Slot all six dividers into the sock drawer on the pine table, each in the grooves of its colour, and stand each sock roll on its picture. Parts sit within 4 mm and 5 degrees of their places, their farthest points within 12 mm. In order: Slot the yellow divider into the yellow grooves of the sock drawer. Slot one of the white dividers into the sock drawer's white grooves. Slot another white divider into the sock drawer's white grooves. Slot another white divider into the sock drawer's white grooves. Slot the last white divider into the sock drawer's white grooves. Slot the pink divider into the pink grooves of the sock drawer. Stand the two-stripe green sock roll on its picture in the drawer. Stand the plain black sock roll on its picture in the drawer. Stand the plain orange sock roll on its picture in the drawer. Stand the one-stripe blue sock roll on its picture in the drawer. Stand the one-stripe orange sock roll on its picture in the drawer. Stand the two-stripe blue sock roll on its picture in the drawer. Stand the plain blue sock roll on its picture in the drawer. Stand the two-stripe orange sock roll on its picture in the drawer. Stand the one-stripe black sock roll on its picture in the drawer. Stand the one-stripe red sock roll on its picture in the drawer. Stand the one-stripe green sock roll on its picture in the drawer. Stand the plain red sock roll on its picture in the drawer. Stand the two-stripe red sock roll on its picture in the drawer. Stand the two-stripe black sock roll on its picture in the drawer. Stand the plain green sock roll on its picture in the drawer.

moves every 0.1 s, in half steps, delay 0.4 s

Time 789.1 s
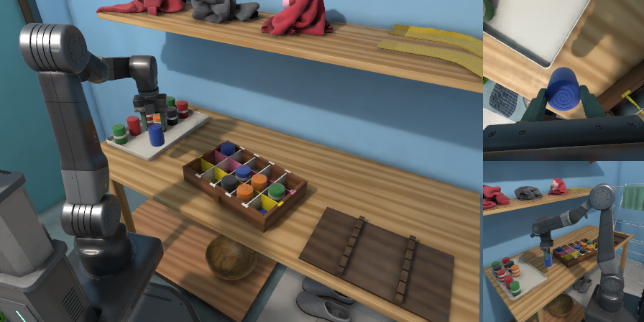C536 R425650500500600500599500511051e400552419

R589500434
R589500434
R589502434
R589502434
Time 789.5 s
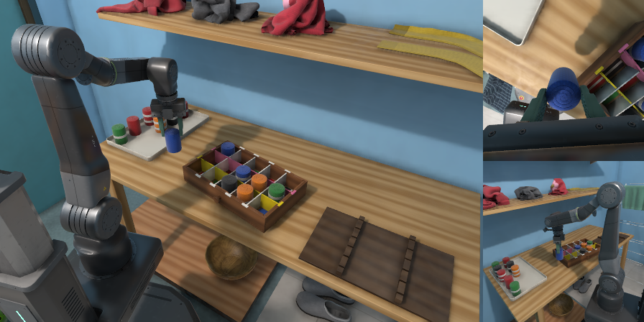C536 R444647486499600500599500511051e402551412

R589502434
R589502434
R589502434
R589504434
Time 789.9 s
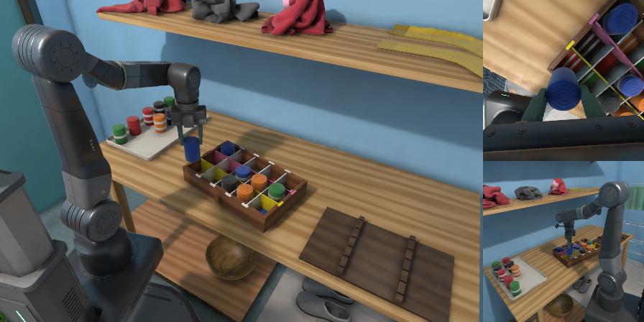C536 R463647471500600501599500511051e404551411

R589504434
R590502437
R590502437
R589506434
